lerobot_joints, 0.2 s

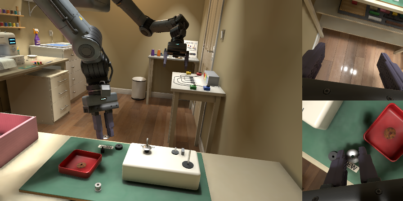R joints 9 85 -66 116 -26 -43 -34, 259 -473 878, 22 -23 -95, -72 -69 0, 24. L joints 42 32 -53 98 -66 -9 -135, 455 4 1034, 1 -69 -72, -100 -5 3, 94. Torso joints 651. Base. Camera 441 -1014 1190, -9 94 -33, 99 12 7
{"right_j1.pos": 9.5, "right_j2.pos": 84.9, "right_j3.pos": -66.1, "right_j4.pos": 116.4, "right_j5.pos": -26.3, "right_j6.pos": -42.7, "right_j7.pos": -33.6, "right_grip.pos": 26, "left_j1.pos": 41.9, "left_j2.pos": 32.0, "left_j3.pos": -52.7, "left_j4.pos": 98.0, "left_j5.pos": -66.5, "left_j6.pos": -8.7, "left_j7.pos": -134.7, "left_grip.pos": 100, "t1.pos": 650.9, "forward.pos": 0.0, "left.pos": 0.0, "turn_left.pos": 0.0}

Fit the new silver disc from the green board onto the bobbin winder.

{"right_j1.pos": 13.7, "right_j2.pos": 86.4, "right_j3.pos": -62.0, "right_j4.pos": 116.5, "right_j5.pos": -35.3, "right_j6.pos": -39.1, "right_j7.pos": -32.1, "right_grip.pos": 22, "left_j1.pos": 42.0, "left_j2.pos": 32.0, "left_j3.pos": -52.6, "left_j4.pos": 98.0, "left_j5.pos": -66.5, "left_j6.pos": -8.7, "left_j7.pos": -134.7, "left_grip.pos": 100, "t1.pos": 650.8, "forward.pos": -0.1, "left.pos": -0.2, "turn_left.pos": 0.0}
